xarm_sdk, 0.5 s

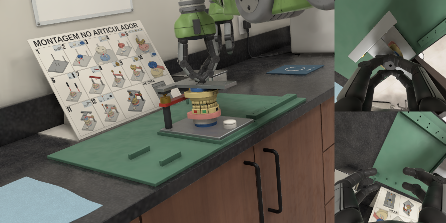R 587 -238 145, 0 0 -100, -52 85 0, 51, tips 19 -34 133, 18 33 133, -18 34 133, -18 -33 133. L 464 31 138, 0 0 -100, -68 -74 0, 0, tips 20 2 143, 18 -4 144, -18 -2 143, -18 4 145. Base. Camera -194 808 327, 69 -68 -25, -72 -68 -13
right.set_servo_cartesian([587.5, -237.9, 145.5, -179.8, -0.1, -148.3])
right.set_gripper_position(341)
right.move_thumb(18.6, -33.5, 132.9)
right.move_index(18.4, 33.1, 132.6)
right.move_middle(-18.4, 33.9, 132.7)
right.move_ring(-18.4, -33.4, 132.6)
left.set_servo_cartesian([464.3, 30.5, 138.1, 179.9, 0.0, -42.6])
left.set_gripper_position(0)
left.move_thumb(19.9, 2.1, 143.3)
left.move_index(18.4, -3.9, 144.5)
left.move_middle(-18.4, -1.6, 143.4)
left.move_ring(-18.4, 4.2, 144.5)
base.move(0.0, 0.0, 0.0)

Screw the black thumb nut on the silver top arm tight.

right.set_servo_cartesian([587.2, -238.0, 145.6, -179.8, -0.1, -148.3])
right.set_gripper_position(339)
right.move_index(18.4, 33.0, 131.8)
right.move_middle(-18.4, 33.8, 132.8)
right.move_ring(-18.4, -32.6, 132.0)
left.set_servo_cartesian([463.9, 31.2, 139.5, 180.1, 0.2, -40.8])
left.set_gripper_position(149)
left.move_thumb(17.9, 17.9, 146.3)
left.move_index(18.4, -18.6, 146.4)
left.move_middle(-18.4, -19.1, 146.2)
left.move_ring(-18.4, 19.5, 146.3)
